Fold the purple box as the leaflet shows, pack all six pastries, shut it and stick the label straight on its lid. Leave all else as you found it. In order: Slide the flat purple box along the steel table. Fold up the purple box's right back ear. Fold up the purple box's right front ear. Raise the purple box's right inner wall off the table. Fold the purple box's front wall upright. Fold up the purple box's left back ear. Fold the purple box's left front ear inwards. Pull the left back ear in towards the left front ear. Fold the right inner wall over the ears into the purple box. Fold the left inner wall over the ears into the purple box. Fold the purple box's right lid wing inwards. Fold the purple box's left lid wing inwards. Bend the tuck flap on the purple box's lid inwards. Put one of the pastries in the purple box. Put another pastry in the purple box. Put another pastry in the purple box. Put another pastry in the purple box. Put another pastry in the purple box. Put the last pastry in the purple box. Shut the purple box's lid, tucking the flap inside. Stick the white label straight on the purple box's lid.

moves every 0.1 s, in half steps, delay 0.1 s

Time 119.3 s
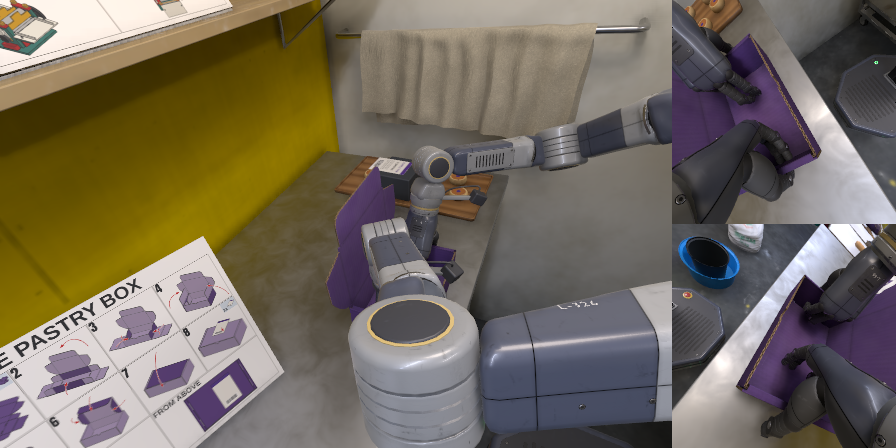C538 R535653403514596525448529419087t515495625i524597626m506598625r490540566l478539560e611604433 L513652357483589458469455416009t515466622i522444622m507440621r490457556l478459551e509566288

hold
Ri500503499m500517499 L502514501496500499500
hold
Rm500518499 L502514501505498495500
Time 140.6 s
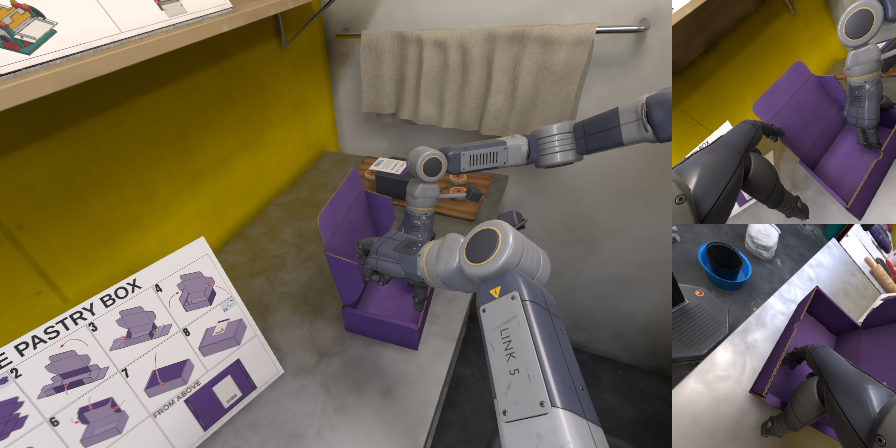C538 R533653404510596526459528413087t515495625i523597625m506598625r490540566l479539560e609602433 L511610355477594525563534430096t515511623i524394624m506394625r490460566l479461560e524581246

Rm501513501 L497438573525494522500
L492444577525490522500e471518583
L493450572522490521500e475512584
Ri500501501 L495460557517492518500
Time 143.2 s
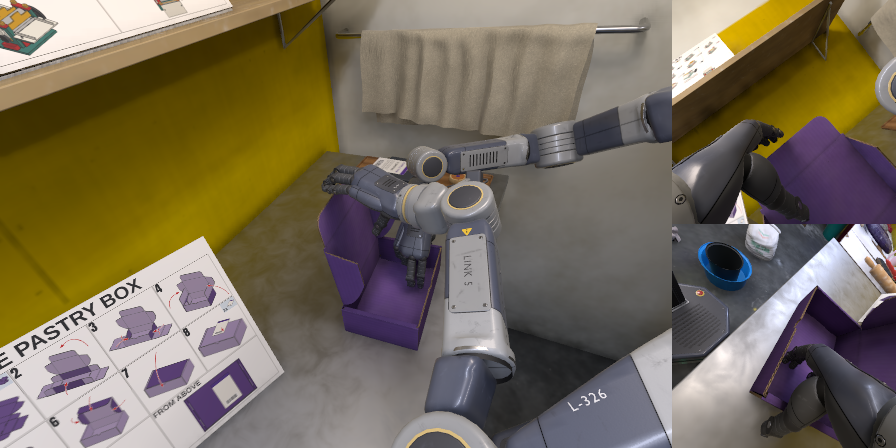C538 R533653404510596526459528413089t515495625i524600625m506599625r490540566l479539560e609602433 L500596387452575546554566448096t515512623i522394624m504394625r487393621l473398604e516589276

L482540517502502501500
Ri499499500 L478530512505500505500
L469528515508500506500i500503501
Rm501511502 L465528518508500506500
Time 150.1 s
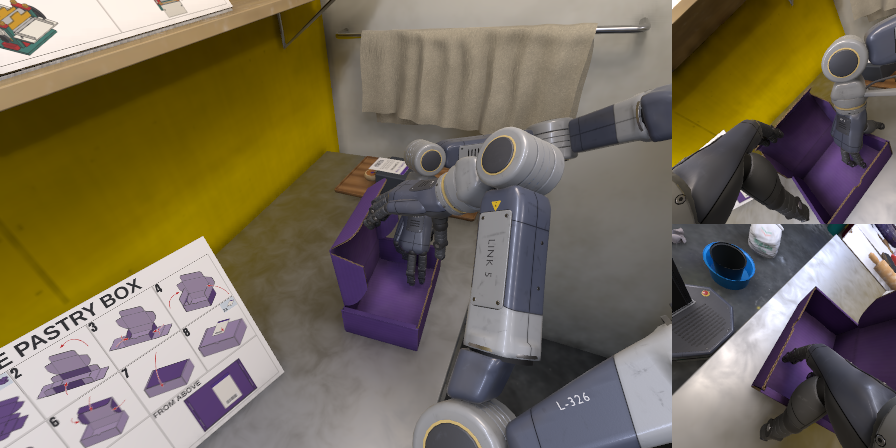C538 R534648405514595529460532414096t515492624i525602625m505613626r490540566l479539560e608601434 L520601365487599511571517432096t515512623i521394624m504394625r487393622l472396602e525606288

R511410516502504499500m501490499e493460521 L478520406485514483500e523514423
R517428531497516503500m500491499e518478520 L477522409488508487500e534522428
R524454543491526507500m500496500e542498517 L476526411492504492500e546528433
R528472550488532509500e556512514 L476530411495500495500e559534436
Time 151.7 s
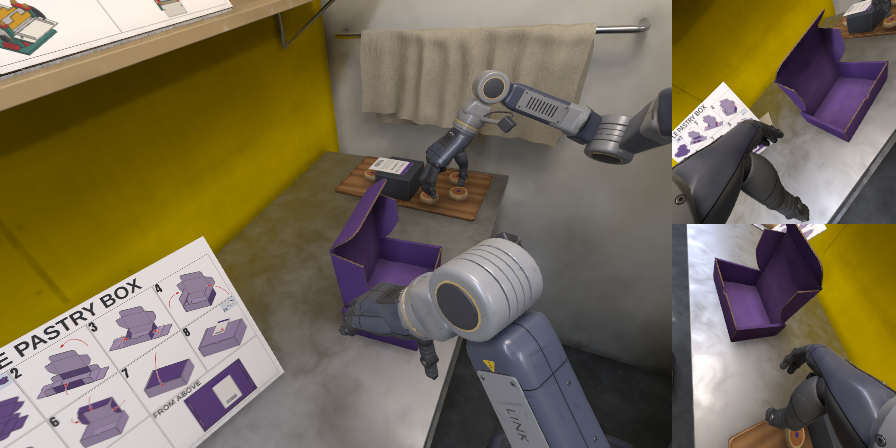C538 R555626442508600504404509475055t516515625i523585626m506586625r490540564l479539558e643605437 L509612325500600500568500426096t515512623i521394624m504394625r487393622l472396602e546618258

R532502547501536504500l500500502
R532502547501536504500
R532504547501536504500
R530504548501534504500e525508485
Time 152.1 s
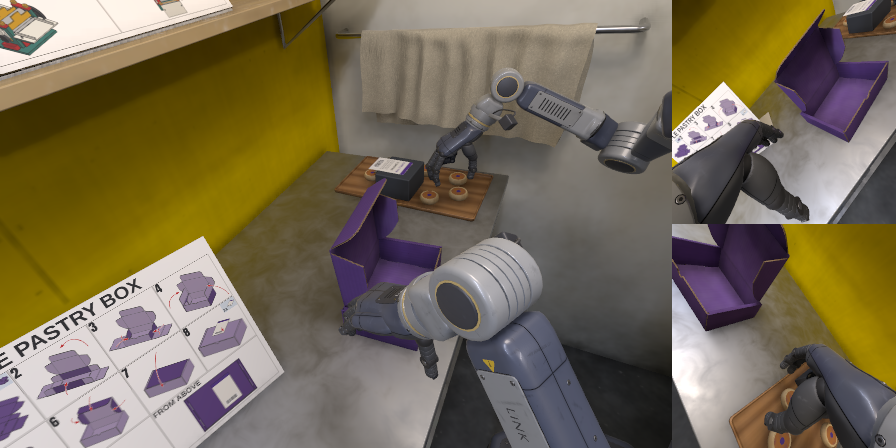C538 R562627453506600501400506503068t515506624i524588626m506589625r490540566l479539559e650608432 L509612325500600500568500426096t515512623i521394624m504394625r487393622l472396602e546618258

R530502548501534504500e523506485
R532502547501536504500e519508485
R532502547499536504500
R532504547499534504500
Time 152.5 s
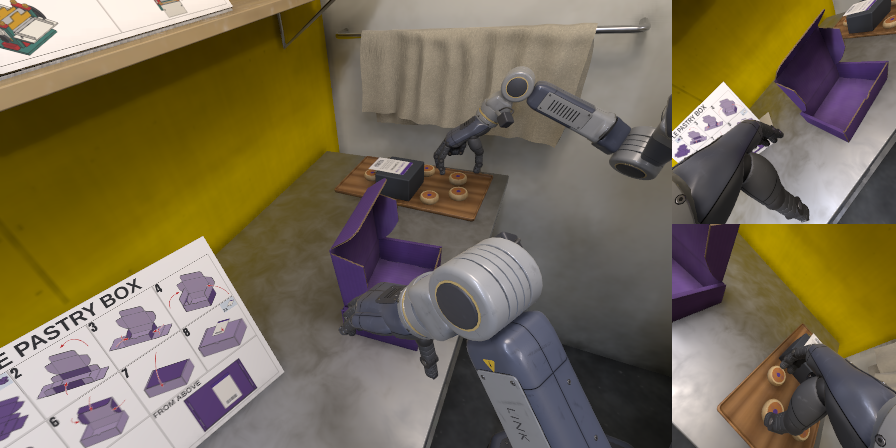C538 R568628463503600501404503527068t515505624i524588626m506589625r490540566l479539560e654610429 L509612325500600500568500426096t515512623i521394624m504394625r487393622l472396602e547618258

R529508546501534504500
R523522537501528504500
R517534522501518502500
R509524510
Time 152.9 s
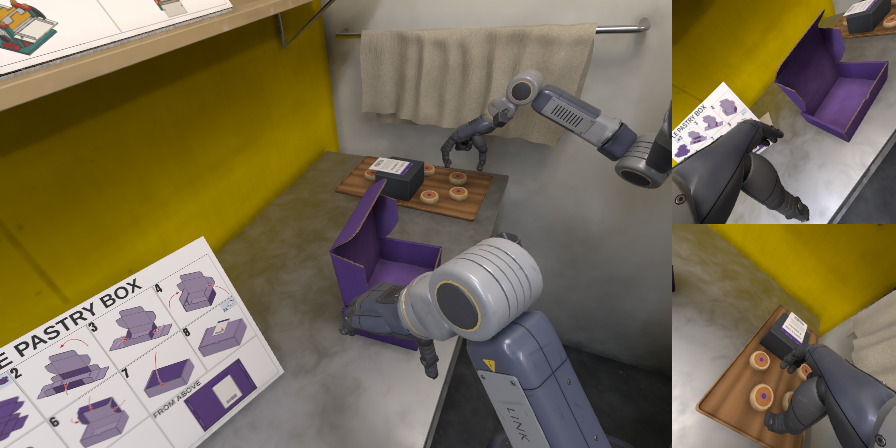C538 R574632473500600499414500551068t515505624i524588626m506589625r490540566l479539560e656613425 L509612325500600500568500426096t515512623i521394624m504394625r487393622l472396602e547618258

R502506501502502499500
hold
hold
R501500498
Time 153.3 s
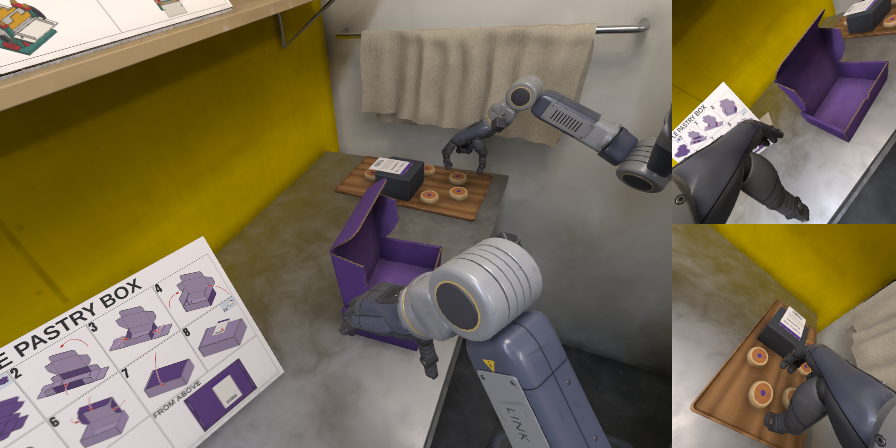C538 R575634474500600500415500553068t515505624i524588626m506589625r490540566l479539560e656615423 L509612325500600500568500426096t515512623i521394624m504394625r487393622l472396602e547618258

hold
hold
R501498498 L503498497
hold
hold
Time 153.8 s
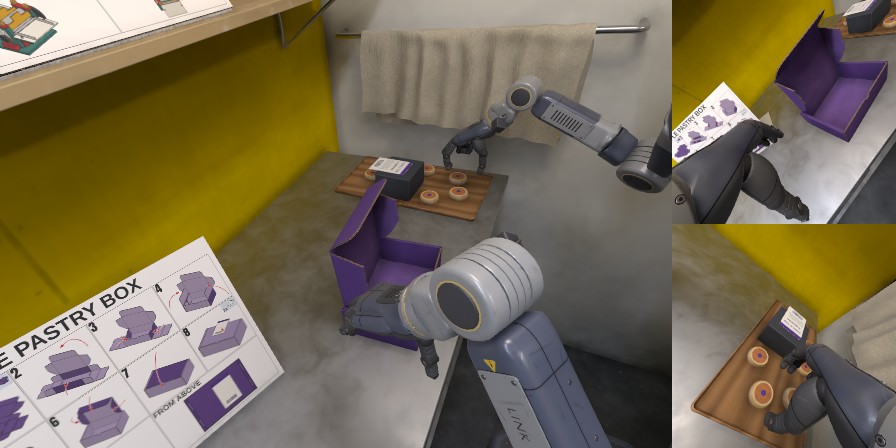C538 R575634474500600500415500553068t515505624i524588626m506589625r490540566l479539560e656615423 L509612325500600500568500426096t515512623i521394624m504394625r487393622l472396602e547618258

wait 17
R495534504
R490568509t500503500i500497500m500497500e493518481
R489578507t500507500i500498500m500498500r500500499l500500499e494520477
R495572504t500505500i500498500m500497500r500500501l501500500e494518477
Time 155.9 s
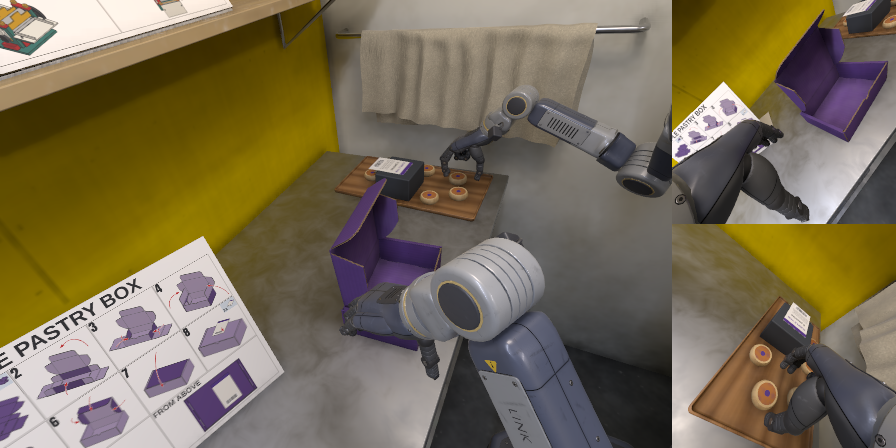C538 R574639475500600500415500553068t515505624i524588626m506589625r490540566l479539560e656617421 L509612325500600500568500426096t515512623i521394624m504394625r487393622l472396602e547618258

R498554501t500506500i500496500m500495500r500500501e497516480
R501536498t500505500m500495500l500500501e498510486 L503500497
R501522498i500495500m500495500
R501512498t500504500i500495500m500495500r500500499
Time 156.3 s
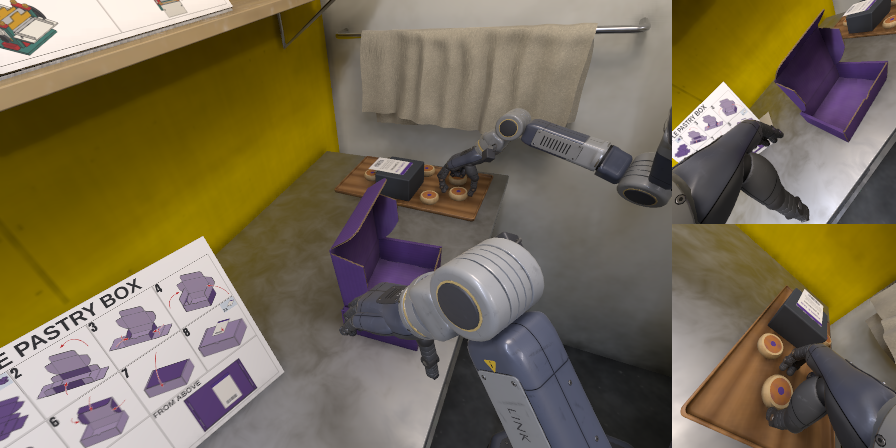C538 R572653476500600500415500553058t515512624i523584626m506584625r490540567l479539559e655620417 L509612325500600500568500426096t515512623i521394624m504394625r487393622l472396602e547618258

R502504499t499499500i500495500m500495500
Ri500495500m501500500
Ri500495500m500501500
Ri500495500
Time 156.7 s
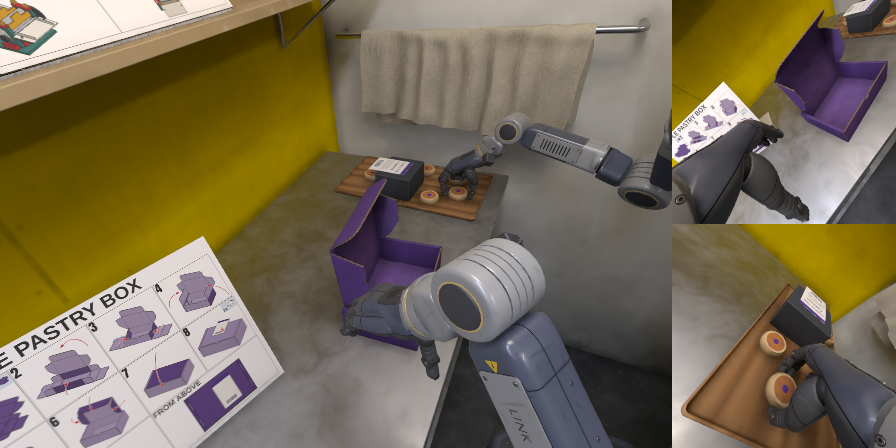C538 R572656476500600500415500553051t515513624i523579626m506580626r490540566l478539560e655620416 L510612325500600500568500426096t515512623i521394624m504394625r487393622l472396602e547618258

Rt500504500i500499499m500497499l500500499
Rt501508500i500499499m500496499r500500498l501500497
Rr500500497
Ri500498500m500497500r500500497
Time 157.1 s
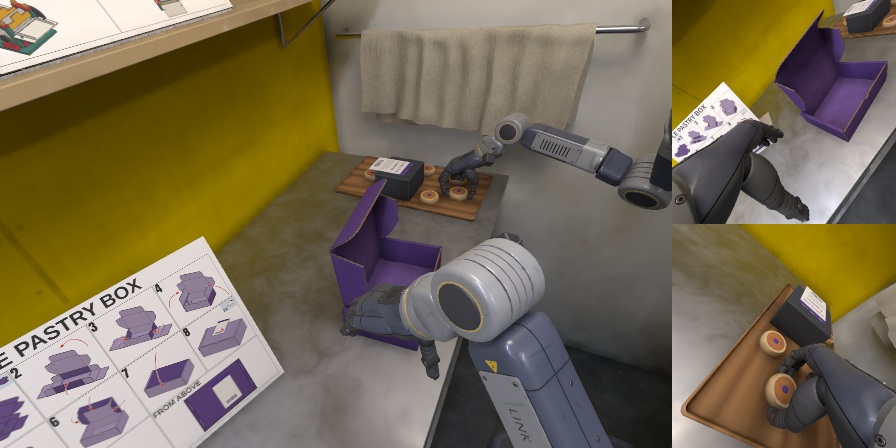C538 R572656476500600500415500553050t515513624i524577625m506579625r490540565l478539559e655620416 L510612325500600500568500426096t515512623i521394624m504394625r487393622l472396602e547618258

R501498498i500497500r500500497l500500497
R503496497t500505500r500500497
hold
Rr500501498l500501498
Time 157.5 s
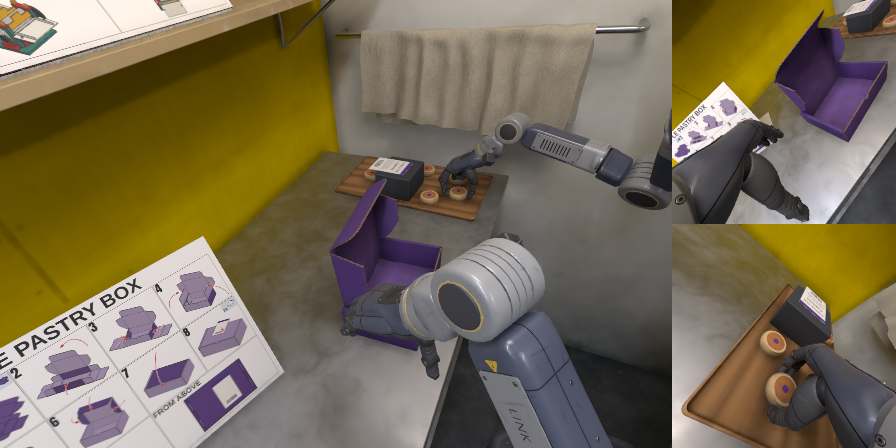C538 R573656476500600500415500553048t515515624i524576625m507579625r490540561l479539555e655621416 L510612325500600500568500426096t515512623i521394624m504394625r487393622l472396602e547618258

Rt500506499i499496500m500496499
hold
hold
hold
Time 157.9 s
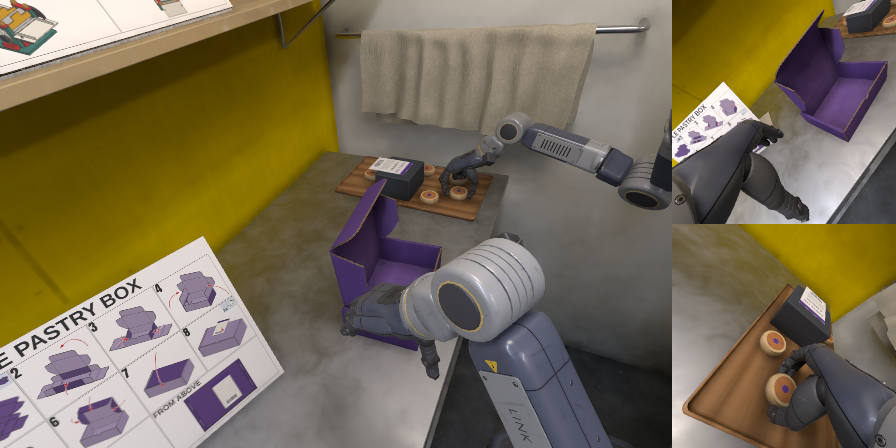C538 R573656476500600500415500553046t515515624i523575625m507578625r490541560l479540554e655621416 L510612325500600500568500426096t515512623i521394624m504394625r487393622l472396602e547618258

hold
hold
R501464498
R501430498
R501408498
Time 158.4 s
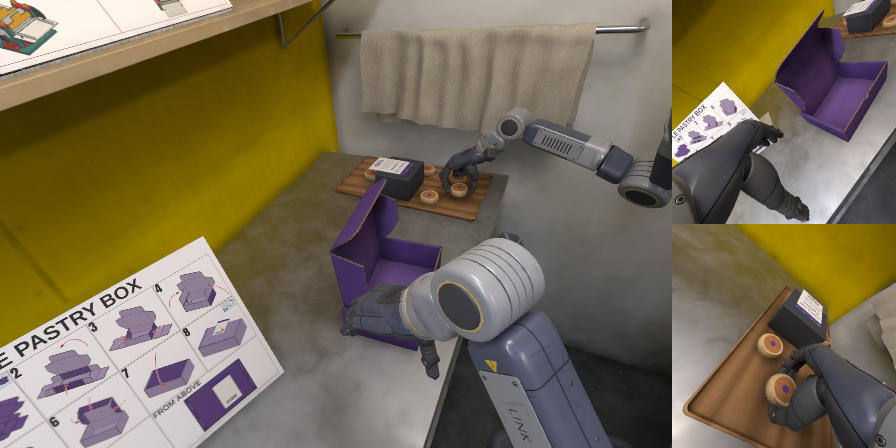C538 R573653476500600500415500553045t515516624i523575625m507577625r490541560l479540554e655620416 L510612325500600500568500426096t515512623i521394624m504394625r487393622l472396602e547618258

R497400490498498501500e504464546
R487412466500486500500
R475436440499476498500
R468466422499468496500
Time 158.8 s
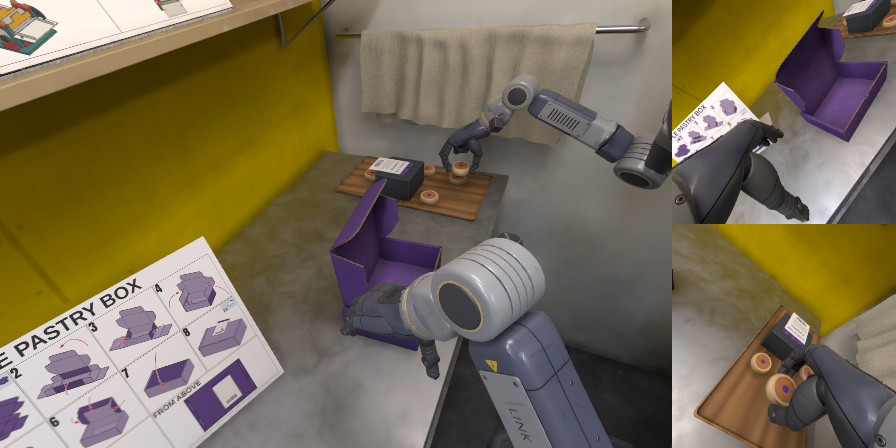C538 R571633473500600500413500549045t515516624i523575625m507577625r490541560l479540554e656614425 L510612325500600500568500426096t515512623i521394624m504394625r487393622l472396602e547618258

R466490414499464496500
R465502410499462496500e487500506
R465502410499464496500e484496509
R464500413499464498500e478496510
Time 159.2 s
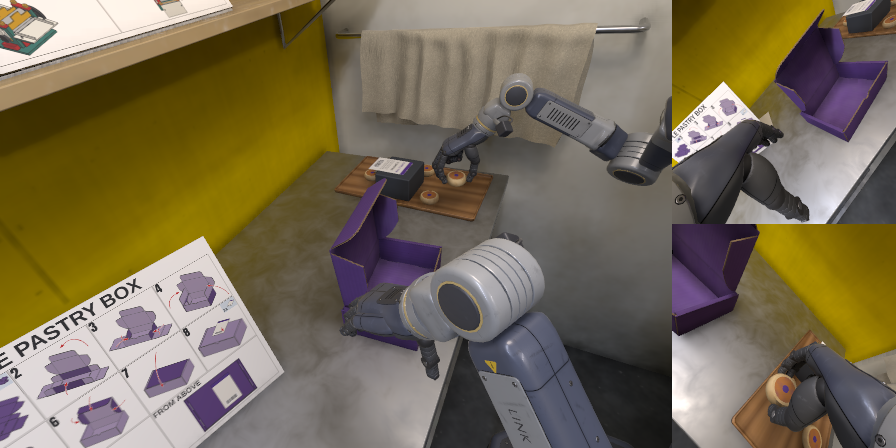C538 R563629452503600501402503521044t515516624i523575625m507577625r490541560l479540554e653613427 L509612325500600500568500426096t515512623i521394624m504394625r487393622l472396602e547618258

R464500413498462499500
R463502411497462497500
R463502409499466496500
R464502406499470498500
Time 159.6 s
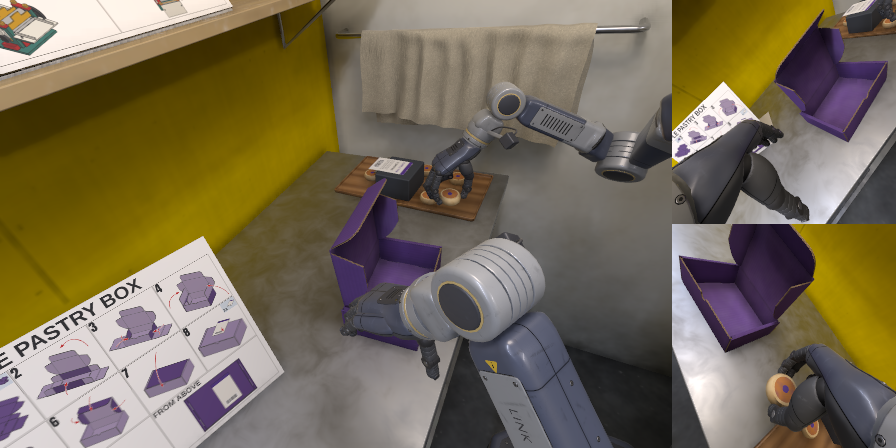C538 R554629432506600501400506493044t515516624i523574625m507577625r490541560l479540554e647612429 L510612325500600500568500426096t515512623i521394624m504394625r487393622l472396602e547618258

R463502402500476500500e455496510
R460504401500484500500
R460504401498490501500
R457506404499498504500
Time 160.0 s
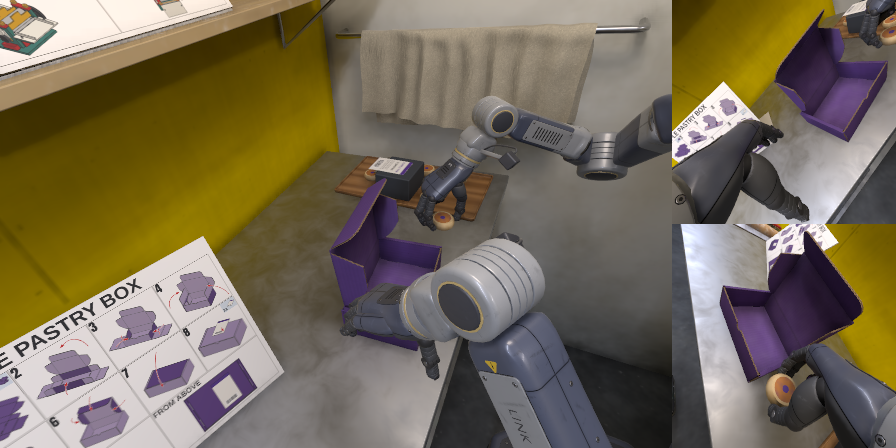C538 R545630411507600502403507477044t515516624i523574625m507577625r490541560l479540554e636611431 L510612325500600500568500426096t515512623i521394624m504394625r487393622l472396602e547618258

R454506409500504508500
R449504421500514515500e452512478
R445504434500524521500e461518471
R445502443499528525500e467524463
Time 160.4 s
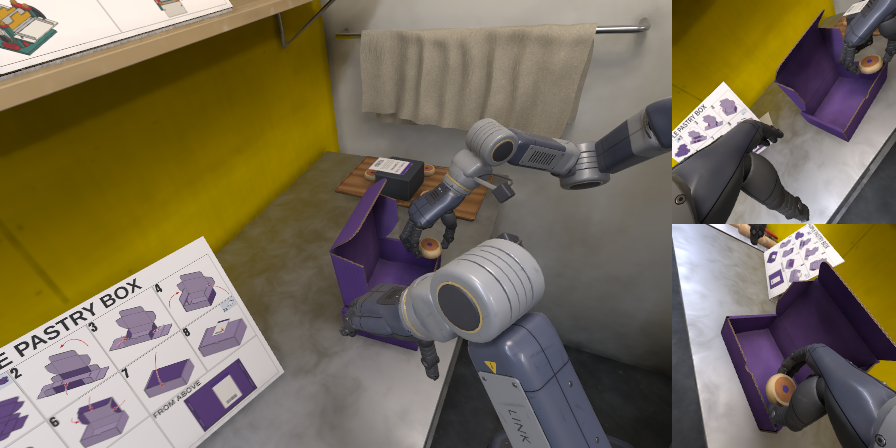C538 R533632392499600502401499483044t515516624i523574625m507577625r490541560l479540554e624614428 L509612325500600500568500426096t515512623i521394624m504394625r487393622l472396602e547618258

R447502450499528525500
R448502454501530525500
R448504454501530525500
R446506453501528525500
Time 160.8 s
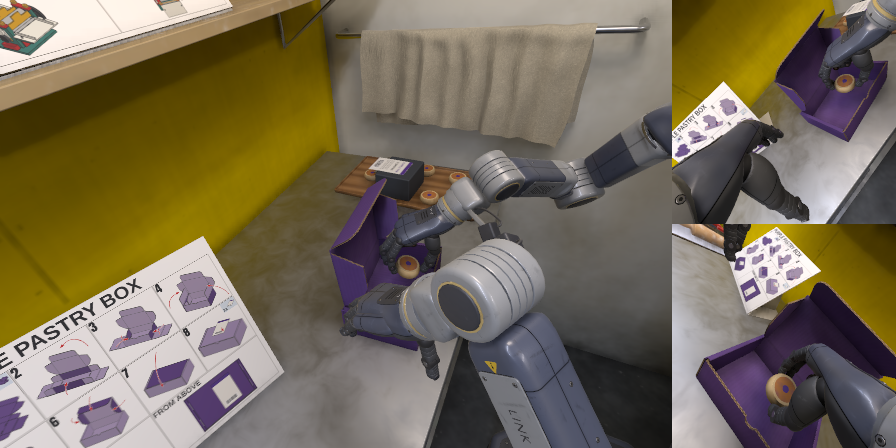C538 R520633381481598504402481505044t515516624i523574625m507577625r490541560l479540554e617619419 L509612325500600500568500426096t515512623i521394624m504394625r487393622l472396602e547618258

R445514457500528523500e462510459
R451536472501522518500e475508468
R458558489499512513500e491508475
R471562500500506506500t501506500i500497500m499497500r499501499e502508485
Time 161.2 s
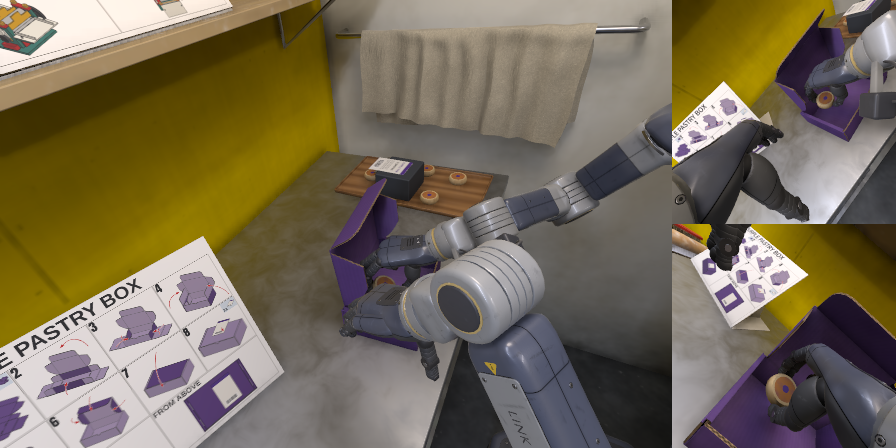C538 R508639373468594508408467522044t515516624i523574625m507577625r490541560l479540554e609622410 L509612324500600500568500426096t515512623i521394624m504394625r487393622l472396602e547618258

R485556506e508508490
R495550505e512510492
R501542504t500504500i500498500m500498500e513508494
R502526501t500501500i500499500m500499500
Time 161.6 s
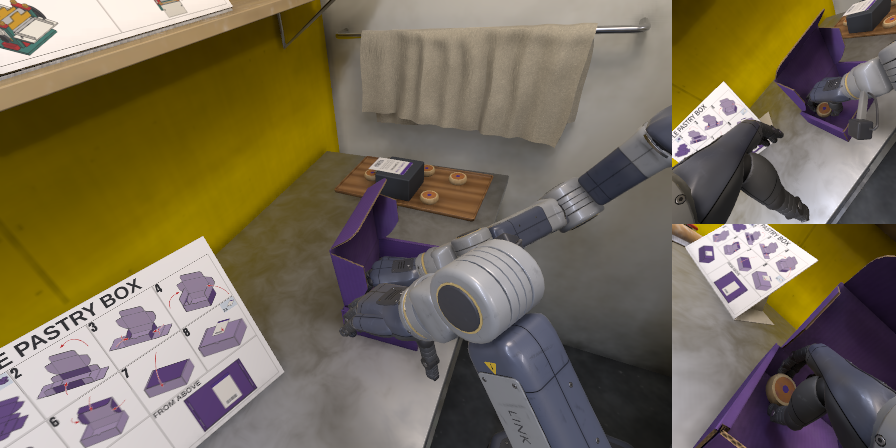C538 R504651373467594509409466524044t515517624i523574626m506576625r490542559l478540553e610624407 L509612324500600500568500426096t515512623i521394624m504394625r487393622l472396602e547618258

R502510501t500499500i500501500m500501500
Rt500498500i500503500m500503500
Rt500497500i500504500m500504500
Rt500495500i500505500m500505500
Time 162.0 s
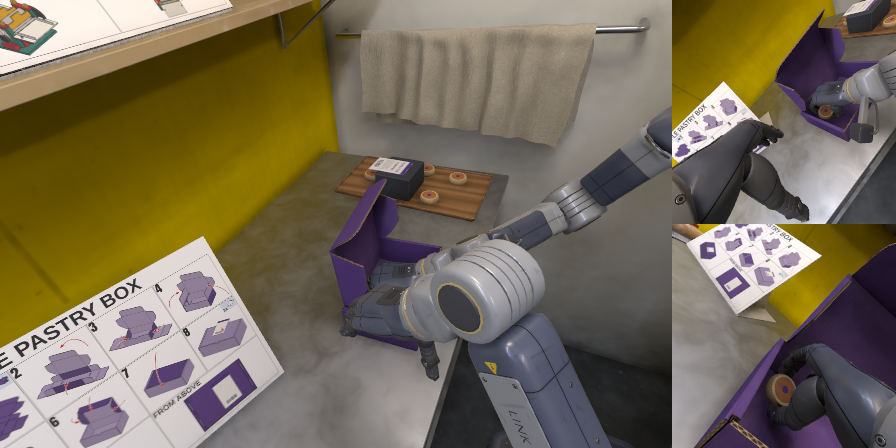C538 R504653373467594509409465524046t515516625i523575626m506578625r490542559l478540553e611624406 L509612324500600500568500426096t515512623i521394624m504394625r487393622l472396602e547618258

Rt500490500i500509500m500506500r500500502l500499502
Rt500490500m501506500r500500503l500499504
Rt500489500m501506500r500500504
Rt499490499m501506500r500501503l501500504
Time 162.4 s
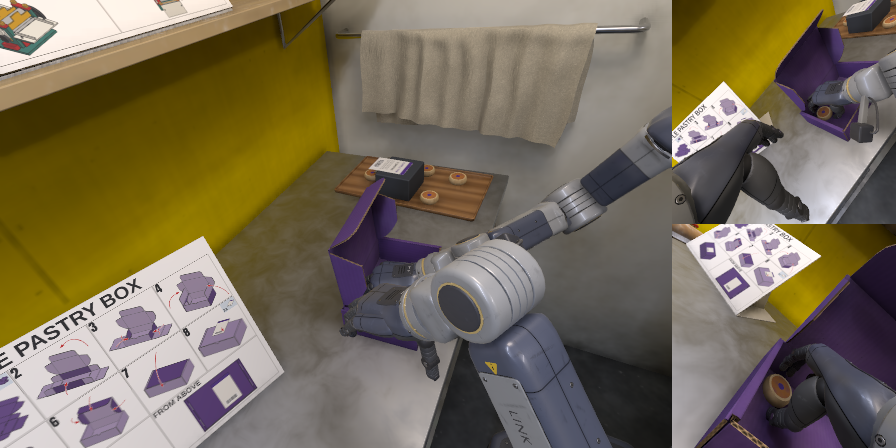C538 R504653373467594509409465524057t515511625i523585626m506582625r490541561l478539556e611624406 L509612324500600500568500426096t515512623i521394624m504394625r487393622l472396602e547618258

Rt499490499m500506500r500500502l501500502
Rm500506500r500500502l501500502
R502502501t500491499
Rm500505500r500499501
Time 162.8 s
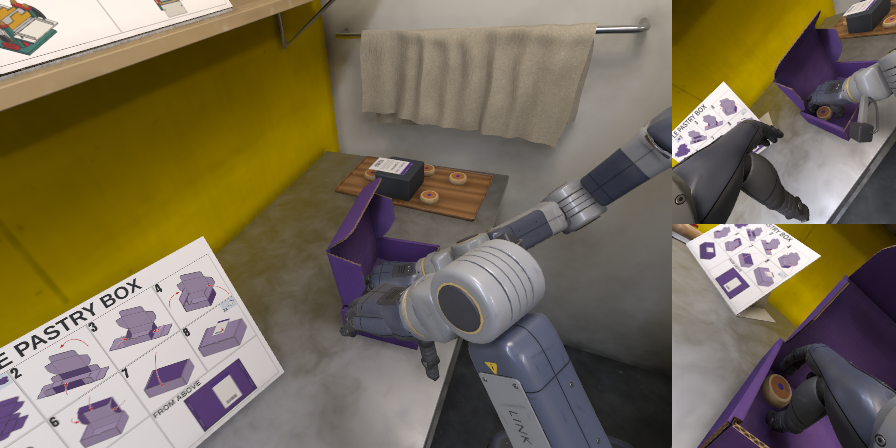C538 R504653373467594509409466524062t514508624i523586626m507585625r490542564l479539559e611624406 L509612324500600500568500426096t515512623i521394624m504394625r487393622l472396602e547618258

Rm500505500r500499501
Rt500496500i500501499m500502500r500499501
Rt500504501i500499500m500498500r500499500l500500499
Rt500505501i500498500m500497500r500500497l500500497
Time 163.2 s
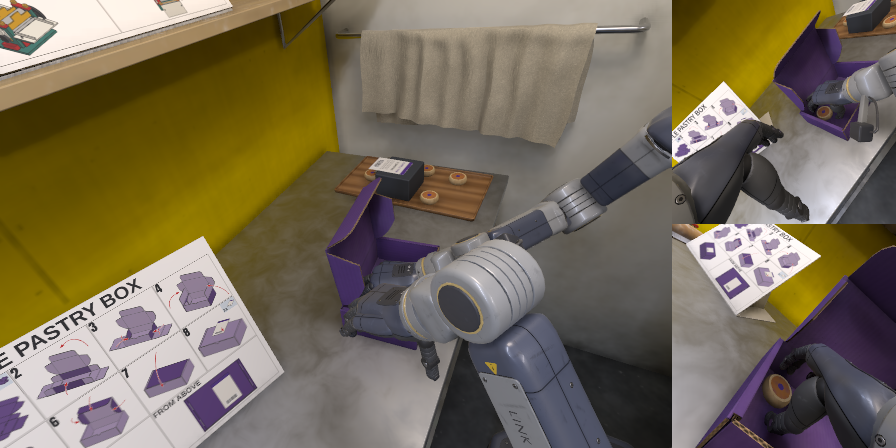C538 R504653373467594509409466524065t515506624i524586625m507586625r490541565l479539559e611624406 L509612324500600500568500426096t515512623i521394624m504394625r487393622l472396602e547618258

Rt500506501i500497500m500496500
Rt500499500i500501500m500501500r500500501l500500501
Rt500498500r500500502l500500502
Rt500496500i500502500
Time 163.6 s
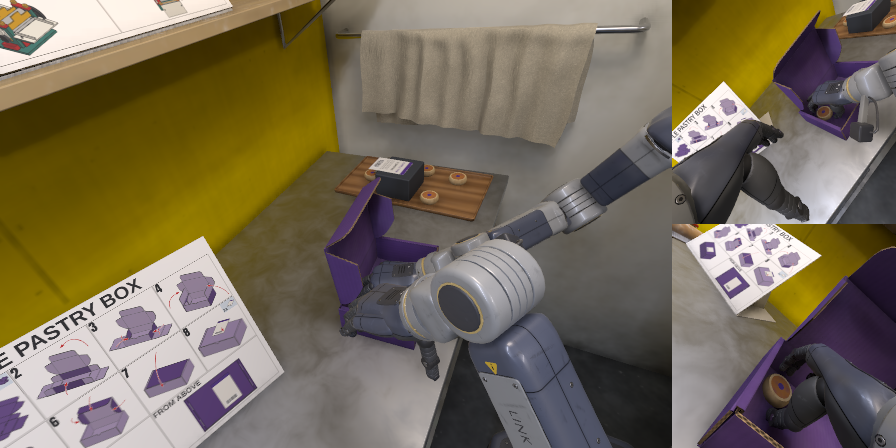C538 R504653373467594509409466524058t515511625i523584625m507584625r490540564l478539558e611624406 L509612324500600500568500426096t515512623i521394624m504394625r487393622l472396602e547618258

Rr500500501
Rt500496500r500500501
hold
hold
Rt500496499
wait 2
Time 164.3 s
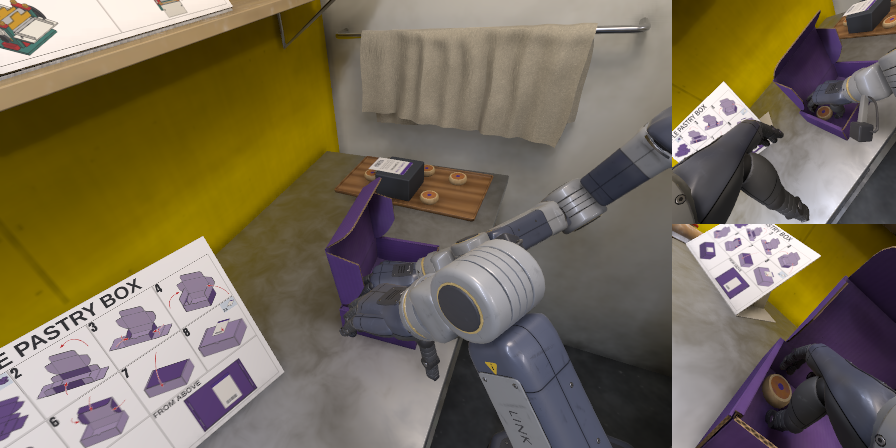C538 R504653373467594509409466524062t515508624i524586625m507586625r490540566l478539559e611624406 L509612324500600500568500426096t515512623i521394624m504394625r487393622l472396602e547618258

Rt500497500
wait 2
Rt500498501
hold
R502500499
R502498499
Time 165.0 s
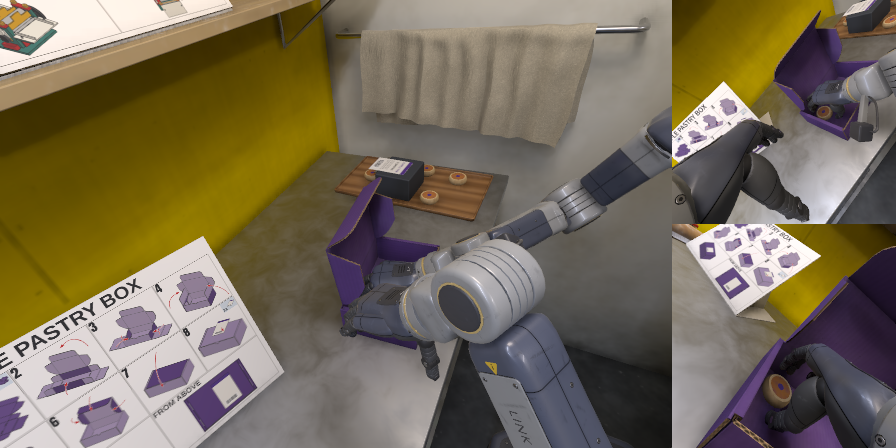C538 R504653373467594509409466524063t515508625i524586625m507586625r490540566l478539559e611624406 L509612324500600500568500426096t515512623i521394624m504394625r487393622l472396602e547618258

R502486499
R502466499t500499500
R510444497t500498500i500503500m500503500
R527422493t500499500e489490513
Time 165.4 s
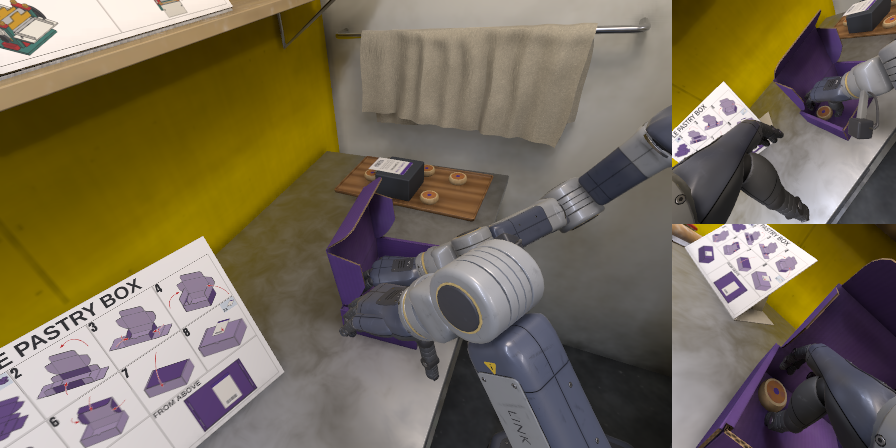C538 R504648373467594509409466524065t515506625i524586625m507586625r490540566l478539559e610624407 L509612324500600500568500426096t515512623i521394624m504394625r487393622l472396602e547618258

R542420501501494496500
R555440520500484485500
R560462537499476480500
R560482546500472477500
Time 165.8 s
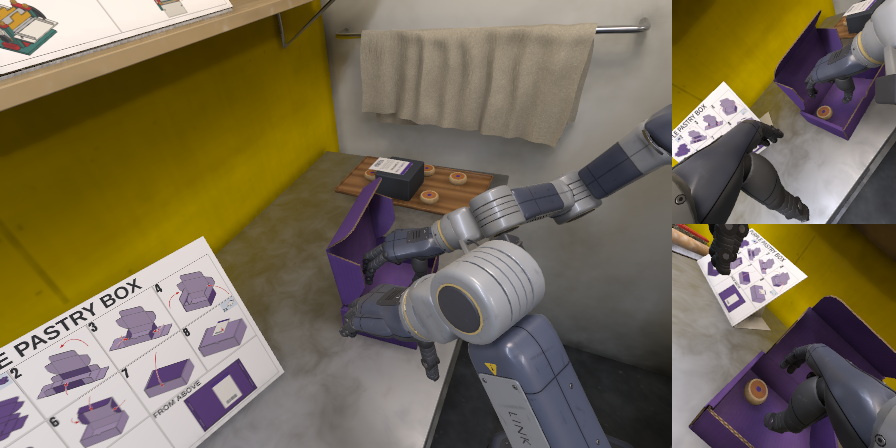C538 R514633375472596506405472516068t515505625i524588625m507588625r490540566l478539559e611622411 L509612324500600500568500426096t515512623i521394624m504394625r487393622l472396602e547618258

R557494549502472477500e536480548
R554496547500470477500
R555496549499470475500
R555498551499472475500
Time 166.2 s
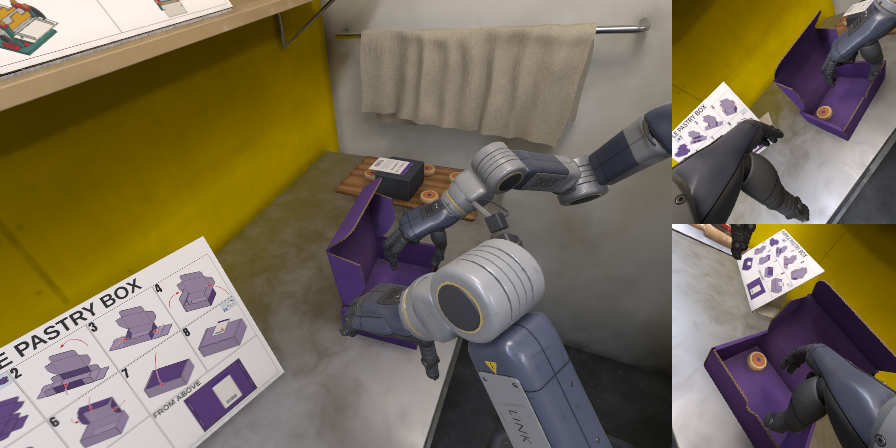C538 R527632386488599502401489494068t515505625i524588625m507588625r490540566l478539559e619618421 L509612325500600500568500426096t515512623i521394624m504394625r487393622l472396602e547618258

R555496557500474477500
R556496570500478479500
R556494582500486485500
R550492592498496492500e553486521
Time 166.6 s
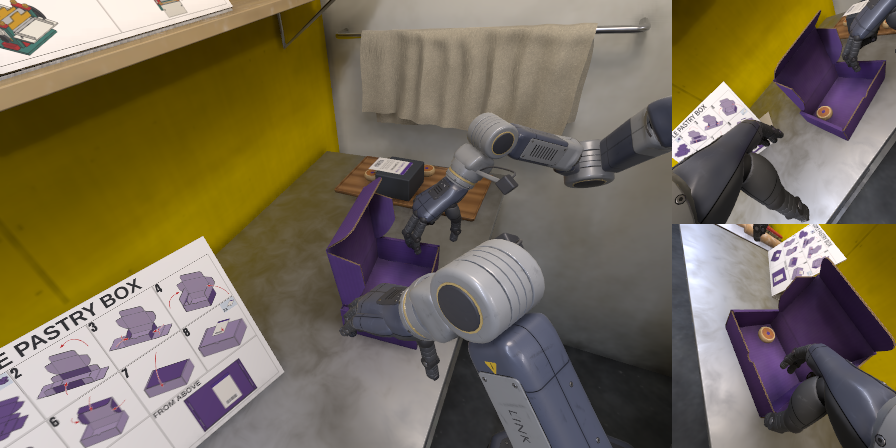C538 R540631400504600502403505477068t515505625i524588625m507588625r490540566l478539559e627613428 L509612325500600500568500426096t515512623i521394624m504394625r487393622l472396602e547618258

R543492596499502498500e552488515
R537494598502504501500e548490508
R531494599503502503500
R522494602506498507500
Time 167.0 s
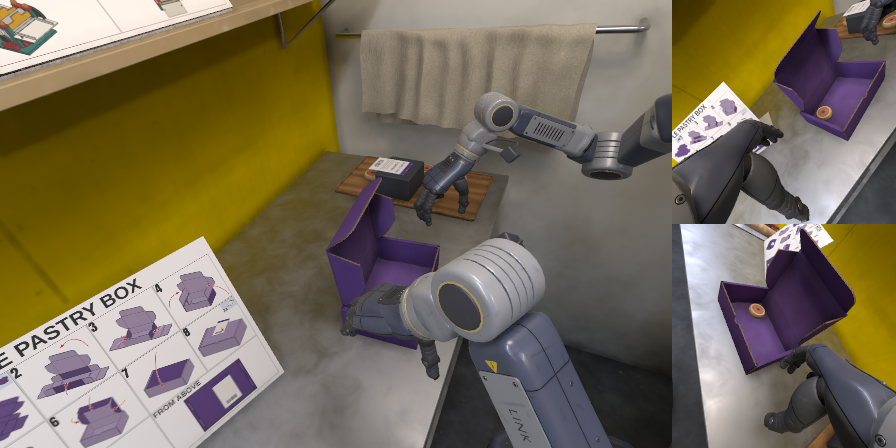C538 R549630422505600502403505477068t515505625i524588625m507588625r490540566l478539559e639611431 L510612325500600500568500426096t515512623i521394624m504394625r487393622l472396602e547618258

R515496602507494509500
R513498602507492511500
R512498603509492512500e516482512
R512496603509492512500
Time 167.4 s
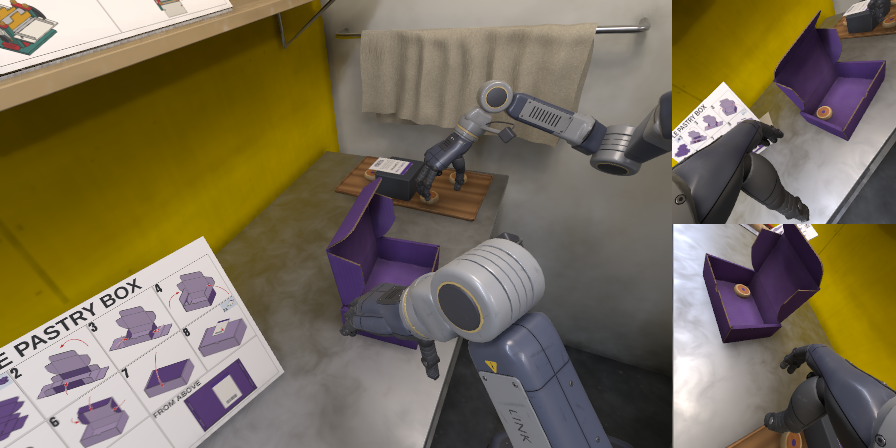C538 R552629445498600507404499473068t515505625i524588625m507588625r490540566l478539559e645609432 L509612325500600500568500426096t515512623i521394624m504394625r487393622l472396602e547618258

R512496603509492512500
R512498603509492512500
R510506590509494510500
R507524564506496507500
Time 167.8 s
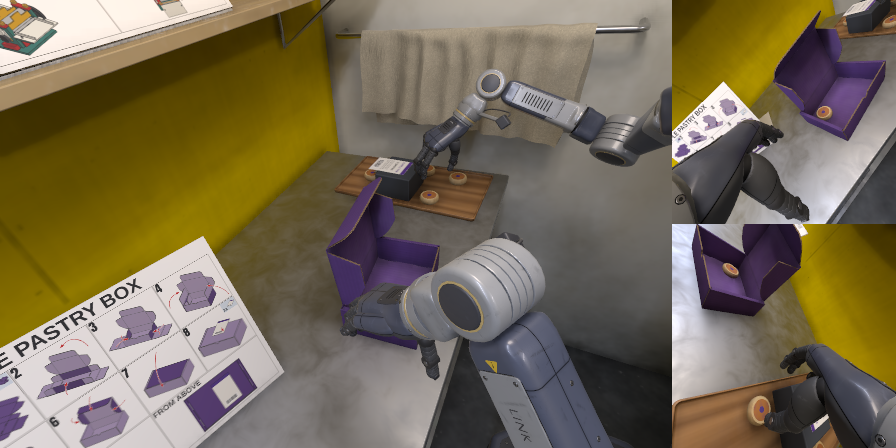C538 R554629468488598512406493467068t515505625i524588625m507588625r490540566l478539559e646605436 L510612325500600500568500426096t515512623i521394624m504394625r487393622l472396602e547618258

R506530536504496505500
R503516512
hold
R501498498
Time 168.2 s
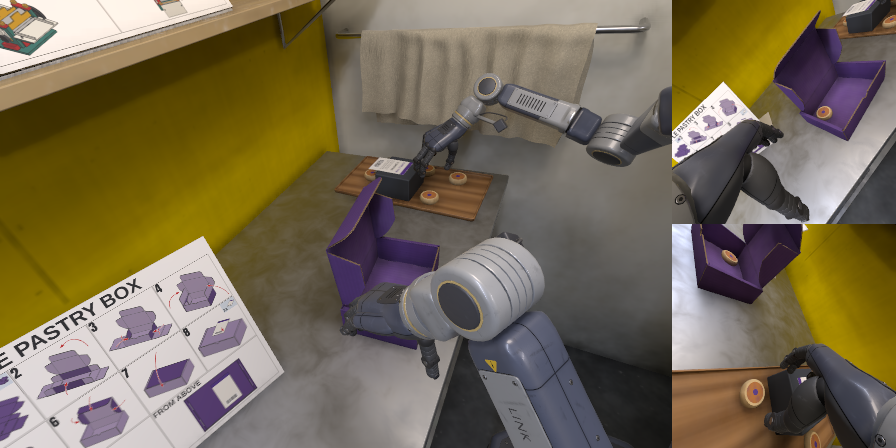C538 R555633476485598514407490465068t515505625i524588625m507588625r490540566l478539559e645605436 L510612325500600500568500426096t515512623i521394624m504394625r487393622l472396602e547618258

hold
hold
hold
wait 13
R495532495e496508495
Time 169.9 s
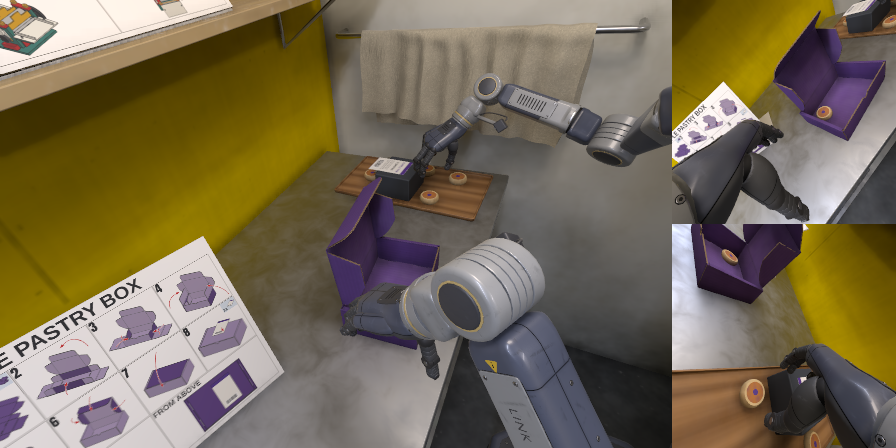C538 R555633476485598514407491465068t515505625i524588625m507588625r490540566l478539559e645605436 L510612325500600500568500426096t515512623i521394624m504394625r487393622l472396602e547618258

R488568493t500502500i500497500m500497500e492518488
R488578493i500498500m500498500l501500500
R493568496t500504500i500497500m500497500r500500497l501500498
R497552497i500495500m500495500r500500501l501500500
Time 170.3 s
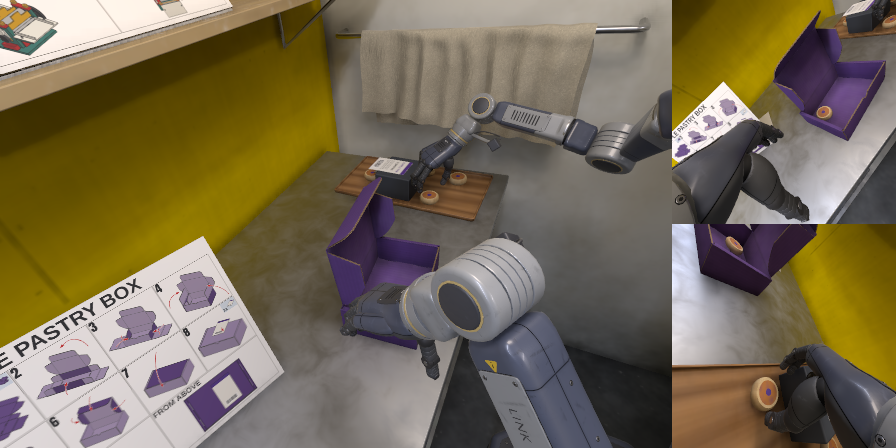C538 R552647475485598514407491465065t515506625i524586625m507586625r490540566l479539559e643608434 L509612325500600500568500426096t515512623i521394624m504394625r487393622l472396602e547618258

R501534496t500503500r500500501l500500501
R501518498t500503500i500495500m500495500
R501510498t500503500i500495500m500495500
R502504499t500503500i500495500m500495500
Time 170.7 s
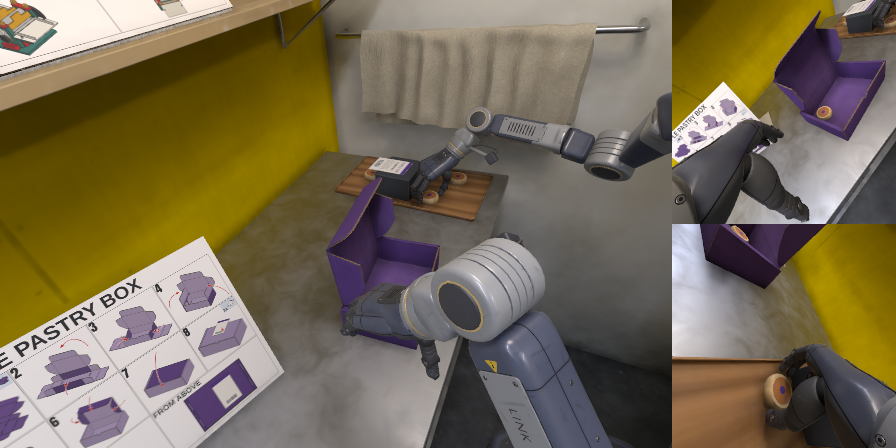C538 R552654474485598514407491465056t515510625i523581625m507581625r490540566l479539560e642611431 L510612325500600500568500426096t515512623i521394624m504394625r487393622l472396602e547618258

Rt500503500i500495500m500495500
Rt500504500i500495500m500495500
Rt500499500i500495500m500495500
Rt500502500i500499500m500499500
Rt500506499i500499499m500499499r500500498l500500498
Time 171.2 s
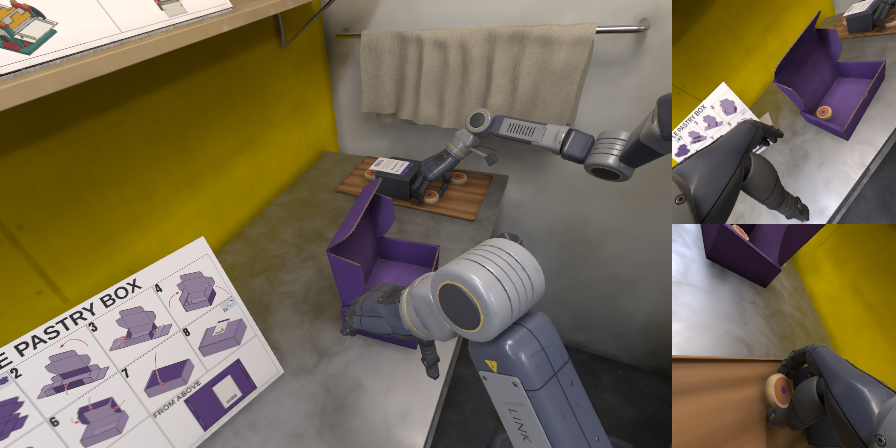C538 R552655475485598514407491465049t515511625i524575626m507576625r490540566l478539560e642611431 L510612325500600500568500426096t515512623i521394624m504394625r487393622l472396602e547618258

Rt501508499r500500497l501500497
Rt501508499i500497499m500497499
Rt500506500i500496500r500500497l501501497
Rt500505500r500500497
